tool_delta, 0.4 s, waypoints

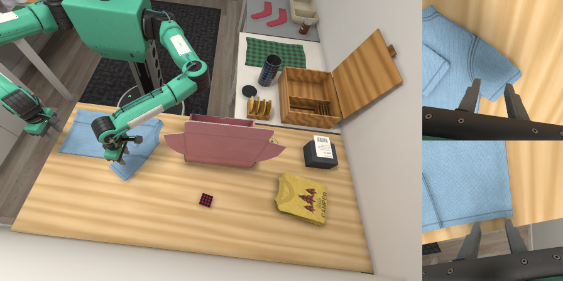R -624 803 417, 0 100 -7, -10 -7 -99, 40. L -311 797 317, -1 100 -6, -11 -7 -99, 40. Base. Camera 888, 6 89 46, 100 -7 0

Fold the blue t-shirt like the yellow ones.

R501548540508500501500 L489568548508501500500 B500500500
